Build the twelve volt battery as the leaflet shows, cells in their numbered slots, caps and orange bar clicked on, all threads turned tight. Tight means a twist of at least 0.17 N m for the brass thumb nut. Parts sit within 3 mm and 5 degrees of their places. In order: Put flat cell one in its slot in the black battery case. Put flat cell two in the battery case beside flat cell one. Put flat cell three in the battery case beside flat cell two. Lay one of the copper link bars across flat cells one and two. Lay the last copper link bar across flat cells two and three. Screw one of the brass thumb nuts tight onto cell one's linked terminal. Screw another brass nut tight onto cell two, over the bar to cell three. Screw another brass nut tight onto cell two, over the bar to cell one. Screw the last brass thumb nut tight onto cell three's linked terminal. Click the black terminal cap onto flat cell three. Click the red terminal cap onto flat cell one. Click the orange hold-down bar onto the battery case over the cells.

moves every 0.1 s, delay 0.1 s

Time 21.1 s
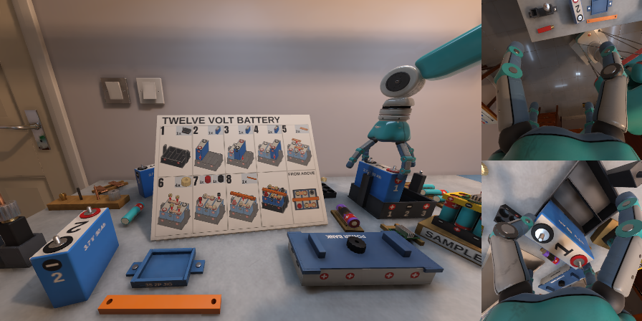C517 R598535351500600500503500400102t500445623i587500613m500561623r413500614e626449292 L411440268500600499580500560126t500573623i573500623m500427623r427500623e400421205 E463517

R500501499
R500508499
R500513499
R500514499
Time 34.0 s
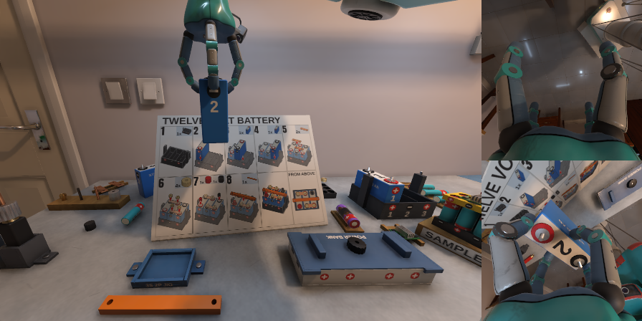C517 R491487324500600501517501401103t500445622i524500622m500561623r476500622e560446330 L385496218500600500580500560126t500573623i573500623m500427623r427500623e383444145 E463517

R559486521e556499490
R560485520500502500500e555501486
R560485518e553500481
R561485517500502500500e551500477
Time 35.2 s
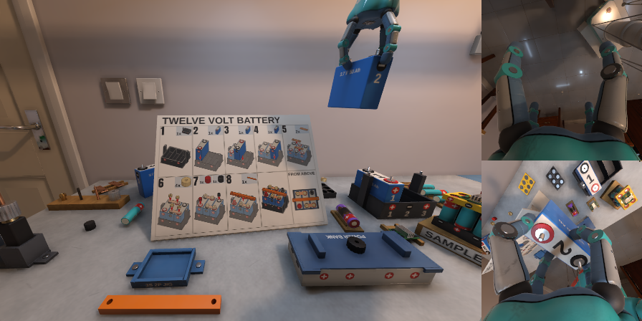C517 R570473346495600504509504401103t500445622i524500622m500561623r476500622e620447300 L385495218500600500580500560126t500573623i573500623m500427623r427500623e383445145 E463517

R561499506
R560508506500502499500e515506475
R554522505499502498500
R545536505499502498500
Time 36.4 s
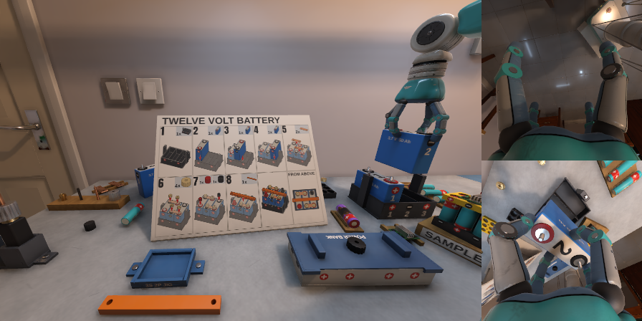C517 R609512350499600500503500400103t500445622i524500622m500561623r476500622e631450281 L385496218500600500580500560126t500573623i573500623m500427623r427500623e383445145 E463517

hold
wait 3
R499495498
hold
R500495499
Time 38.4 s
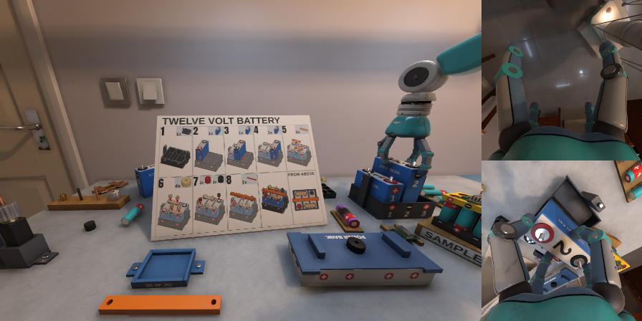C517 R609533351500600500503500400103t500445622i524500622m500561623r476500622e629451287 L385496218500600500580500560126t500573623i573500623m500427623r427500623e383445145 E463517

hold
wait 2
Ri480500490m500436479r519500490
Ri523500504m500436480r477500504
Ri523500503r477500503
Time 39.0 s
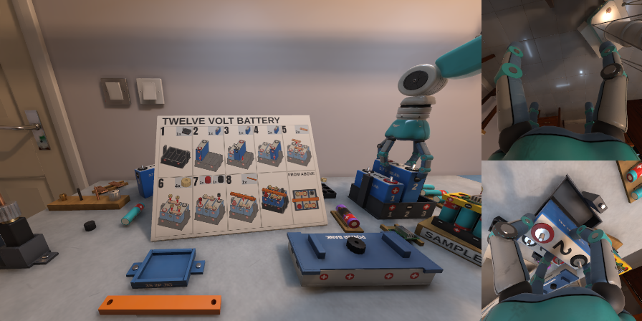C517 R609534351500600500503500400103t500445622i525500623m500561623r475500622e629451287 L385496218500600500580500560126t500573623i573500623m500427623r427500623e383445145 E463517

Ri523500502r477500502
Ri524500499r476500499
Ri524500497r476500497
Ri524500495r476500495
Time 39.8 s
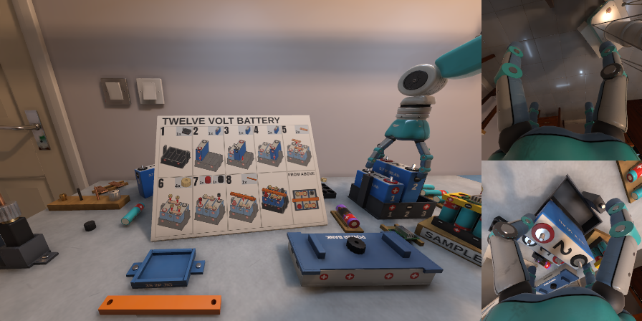C517 R609534351500600500503500400102t500445622i579500619m500561623r421500618e629451287 L385496218500600500580500560126t500573623i573500623m500427623r427500623e383445145 E463517

hold
Ri505500497
Ri506500495r494500495
hold
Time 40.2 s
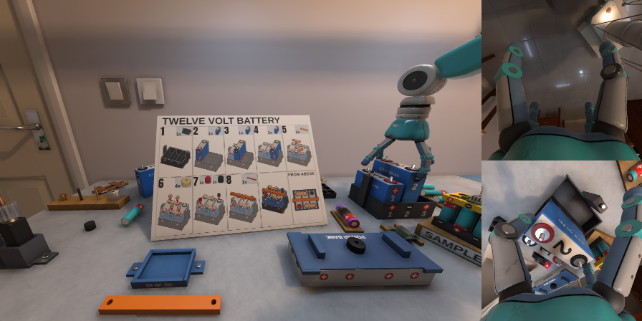C517 R609534351500600500503500400103t500445623i594500610m500561623r406500610e629451287 L385496218500600500580500560126t500573623i573500623m500427623r427500623e383445145 E463517

hold
hold
hold
hold
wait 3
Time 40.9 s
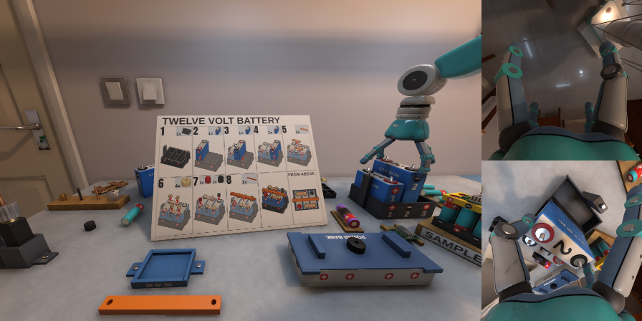C517 R609534351500600500503500400102t500445623i596500608m500561623r402500606e629451287 L385496218500600500580500560126t500573623i573500623m500427623r427500623e383445145 E463517

R500502498
R500508498
R500513498
R500515498
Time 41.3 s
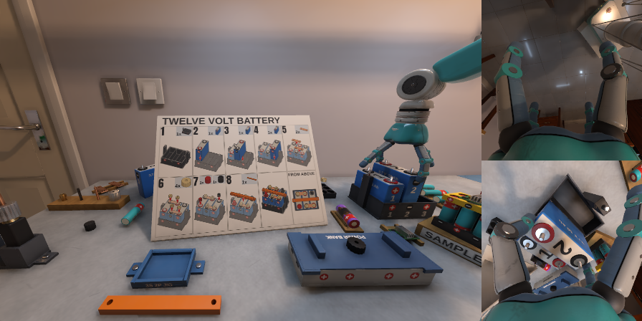C517 R609538351500600500503500400102t500445623i596500608m500561623r402500606e629451288 L385496218500600500580500560126t500573623i573500623m500427623r427500623e383445145 E463517

R499513498
R500508498
R500502499
hold
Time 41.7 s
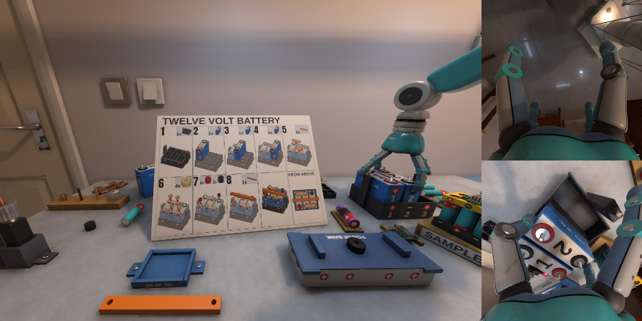C517 R609543351500600500503500400102t500445623i596500608m500561623r402500606e628452291 L385496218500600500580500560126t500573623i573500623m500427623r427500623e383445146 E463517

hold
Rt500531496m500456496
Rt500502502m500502502
Rt500496502m500499503
Rt500498503m500497503
Rt500497502m500498502
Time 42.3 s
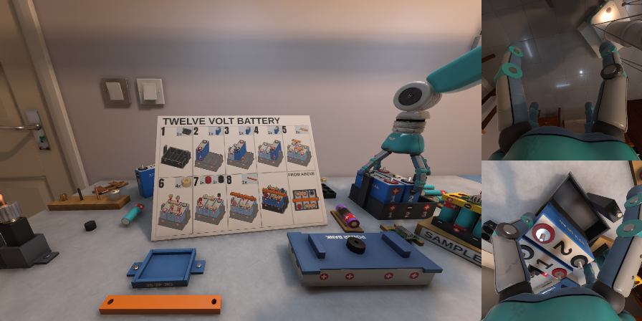C517 R609543351500600500503500400108t500443624i596500608m500564624r402500606e628452292 L385496218500600500580500560126t500573623i573500623m500427623r427500623e383445146 E463517

Rt500495501m500502501
Rt500490498m500507499
R500501500t500485496m500512496
Rt500486496m500508497
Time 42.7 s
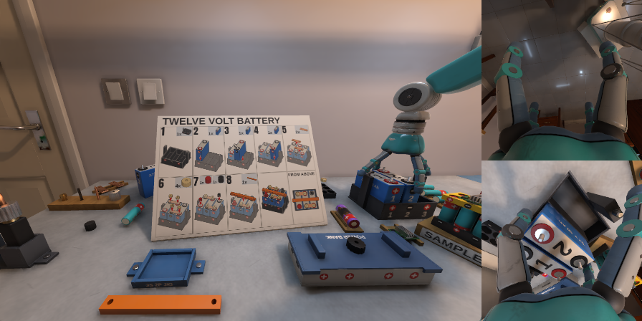C517 R609543351500600500503500400117t500436625i596500608m500567626r402500606e627452292 L385496218500600500580500560126t500573623i573500623m500427623r427500623e383445146 E463517

R500500499t500493498
hold
Rt500501500
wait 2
R501499500
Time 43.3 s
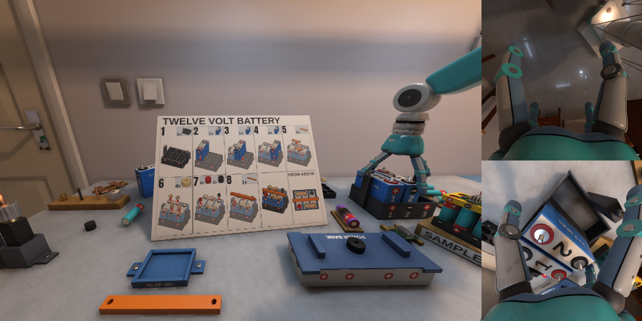C517 R609544351500600500503500400126t500425622i596500608m500574623r402500606e627452292 L385496218500600500580500560126t500573623i573500623m500427623r427500623e383445146 E463517

R501500501
hold
hold
hold
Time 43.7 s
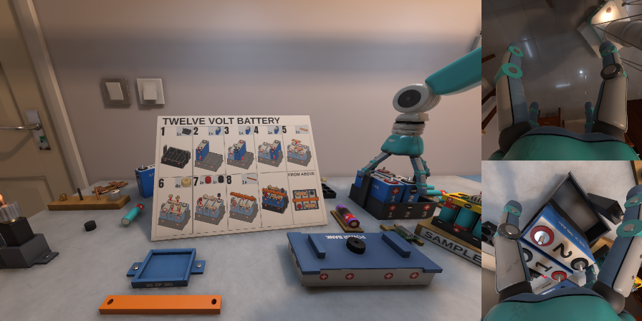C517 R609544351500600500503500400126t500425622i596500608m500574623r402500606e627452292 L385496218500600500580500560126t500573623i573500623m500427623r427500623e383445146 E463517

R500491499 L500492499t500497501i495500502m500505502r505500502
R499481499 L500486499t500485504i478500505m500522505r522500505
R497464499 L500484499t500495501i493500502m500507502r507500502
R494451498e508500481 L500486500t500485503i477500503m500523503r523500503
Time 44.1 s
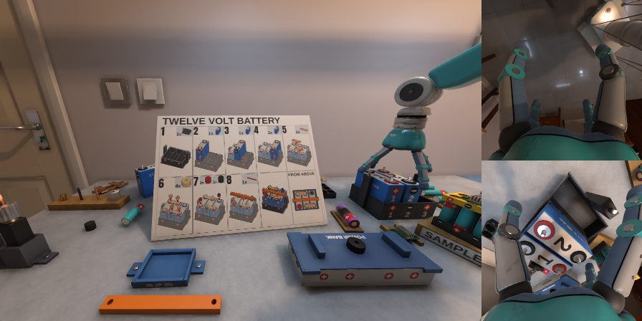C517 R609539351500600500503500400126t500425622i596500608m500574623r402500606e628452291 L385492218500600500580500560113t500564626i562500626m500438626r438500626e383444145 E463517

R485443496e507501483 L500491500t500501499i502500499m500498499r498500499
R473442494 Lt500507497i511500496m500489496r489500496
R460450490500500500500
R450460487 L500499499
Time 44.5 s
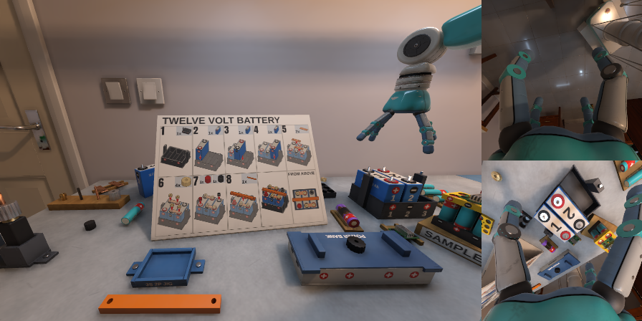C517 R603518350500600500503500400126t500425622i596500608m500574623r402500606e631451284 L385489218500600500580500560109t500563625i559500626m500441626r441500626e383443146 E463517

R443472486
R439480485 Lt500501500
R437485484
R436487484 Li501500500m500499500r499500500
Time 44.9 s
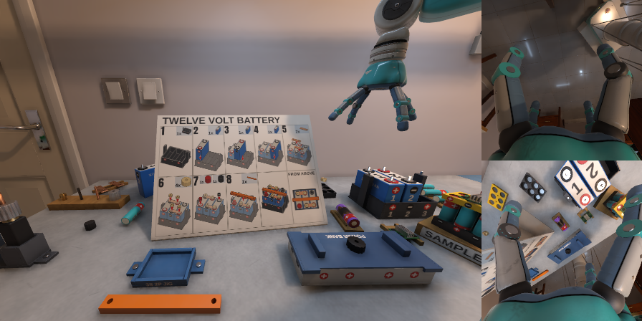C517 R579505344501600500503500400126t500425622i596500608m500574623r402500606e628450290 L385489218500600500580500560125t500569623i569500623m500431623r431500623e383443146 E463517

R436487484
R437487484
R441488485
R447489487e464494533
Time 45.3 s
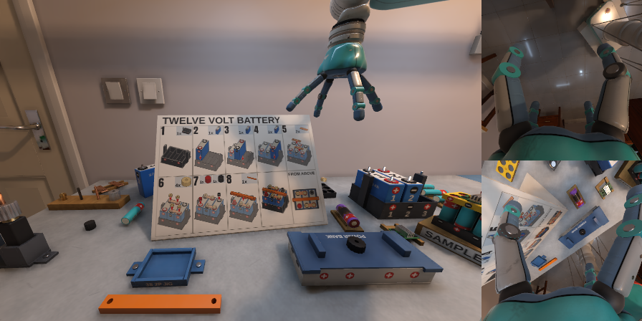C517 R552499337501600500504500400126t500425622i596500608m500574623r402500606e617449306 L385489218500600500580500560126t500570623i570500623m500430623r430500623e383443146 E463517

R462492490e472493522
R477494494
R490497497
R498498499
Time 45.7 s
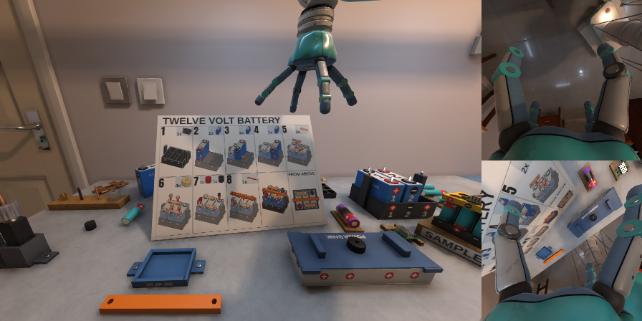C517 R534496332501600500503500400126t500425622i596500608m500574623r402500606e605447316 L385489218500600500580500560126t500570623i570500623m500430623r430500623e384443146 E463517

hold
hold
B500500498
B500500492
B499500483
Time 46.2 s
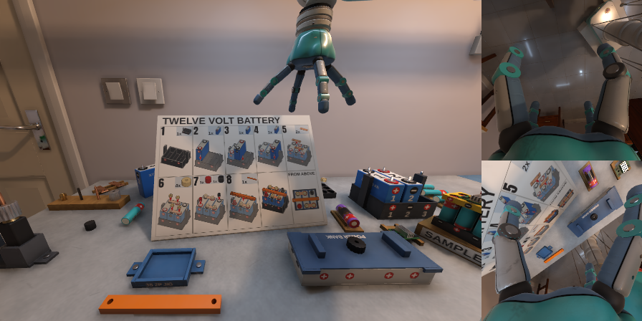C517 R533496332500600500503500400126t500425622i596500608m500574623r402500606e604447316 L385489218500600500580500560126t500570623i570500623m500430623r430500623e383443146 E463517

B498500472
L502498499500501501500 B498499464
R502499499 B498498456
L500499502500500500500 B497497449
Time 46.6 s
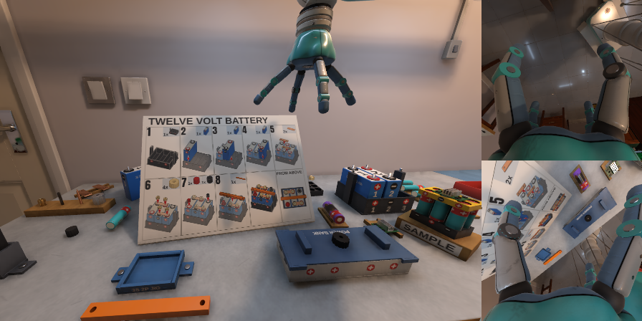C517 R534496332500600500503500400126t500425622i596500608m500574623r402500606e604447317 L385489218500600500580500560126t500570623i570500623m500430623r430500623e383443146 E463517

B497496440
R501498499 L500499500 B497495434
B496493428
B496492422
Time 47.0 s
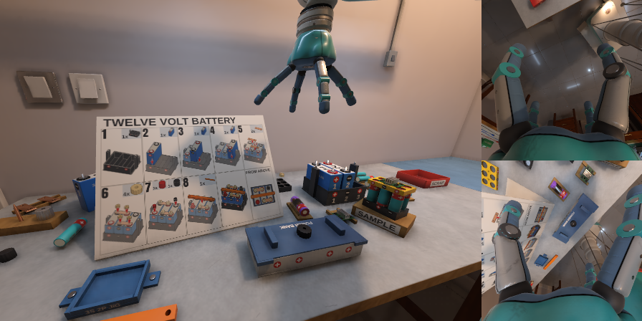C517 R534496332500600500503500400126t500425622i596500608m500574623r402500606e605447317 L385489219500600500580500560126t500570623i570500623m500430623r430500623e383443146 E463517

L501499500 B495490417
B494488417
B494486416
B493484413
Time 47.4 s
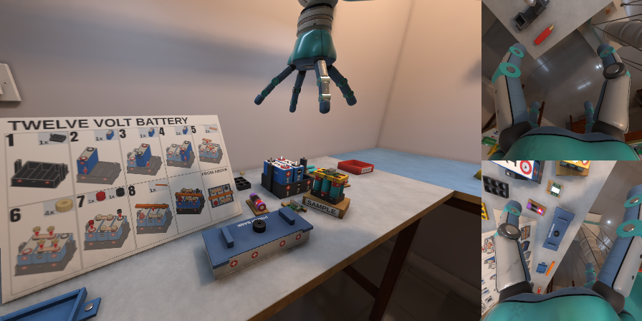C517 R534496332500600500504500400126t500425622i596500608m500574623r402500606e605447316 L385489219500600500580500560126t500570623i570500623m500430623r430500623e383443146 E463517

R501499500500501500500 B493481416
B492479415
B493476417
B493474419
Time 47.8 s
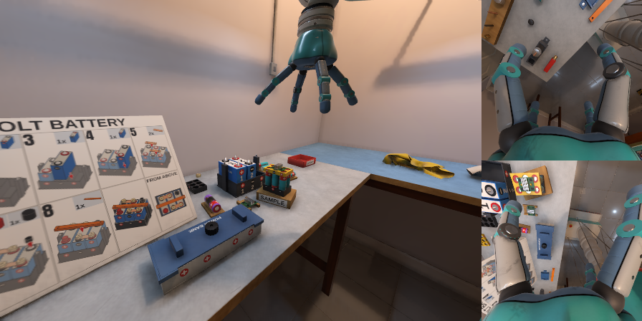C517 R534496332500600500502500400126t500425622i596500608m500574623r402500606e605447316 L385489219500600500580500560126t500570623i570500623m500430623r430500623e383443147 E463517

R500499501 B495472420
B496470425
B498468432
B499467437
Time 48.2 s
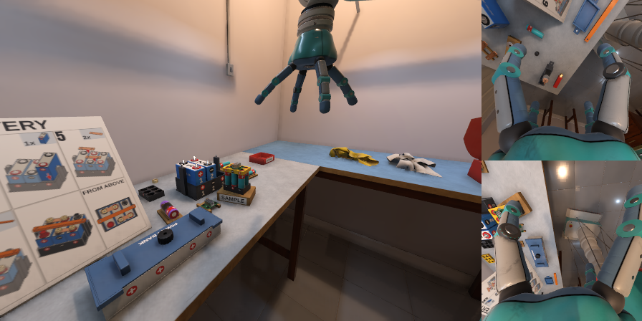C517 R534496332500600500503500400126t500425622i596500608m500574623r402500606e605447316 L385489219500600500580500560126t500570623i570500623m500430623r430500623e383443147 E463517

B501465443
B502464455
L500499500 B504463468
R499499500500499500500 B504462482
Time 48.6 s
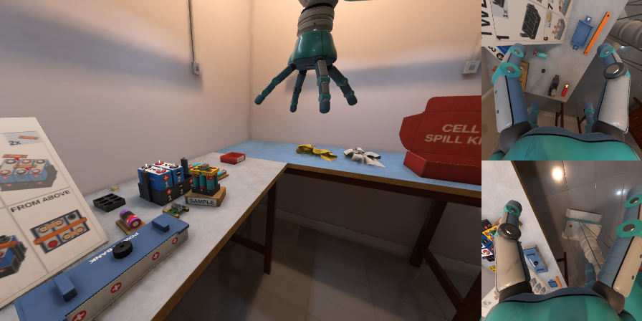C517 R534496332500600500503500400126t500425622i596500608m500574623r402500606e606447315 L385489219500600500580500560126t500570623i570500623m500430623r430500623e382443148 E463517

R499499500 L500499499 B504461497
B505461501
R500498499 B511461489
B520460475
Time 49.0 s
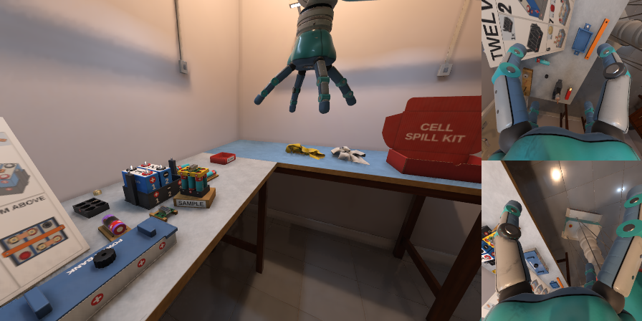C517 R534496332500600500504500400126t500425622i596500608m500574623r402500606e605447316 L385489219500600500580500560126t500570623i570500623m500430623r430500623e383443146 E463517

R500501503 B528460468
L499500503 B533461460
B536461454
L500499500 B537459454
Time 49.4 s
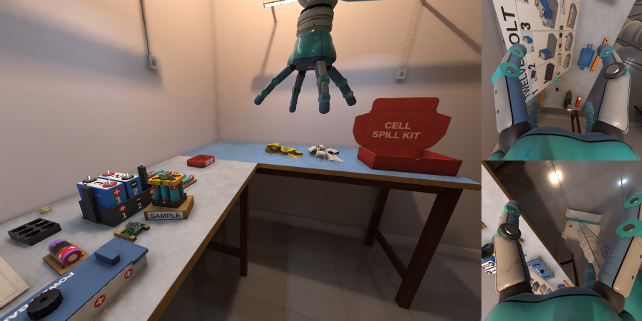C517 R534496332500600500503500400126t500425622i596500608m500574623r402500606e606447315 L385489219500600500580500560126t500570623i570500623m500430623r430500623e380443150 E463517

B535459459
B529458469
B522457485
L501498497 B512456504
